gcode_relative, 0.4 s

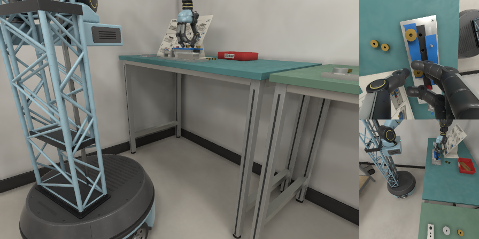R 620 -179 944, 0 -1 -100, -86 52 0, 38, tips 0 -35 178, 30 -9 161, 0 26 180, -30 -18 150. Base. Camera -510 -825 951, 80 49 -35, 53 -85 1

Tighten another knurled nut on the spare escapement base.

G91 G1 X-0.1 Y0.0 Z18.5 A0.0 B0.0 C0.0 S41.6
M100 (thumb) 0.0 2.6 -1.1
M100 (middle) 0.0 -3.3 -1.1
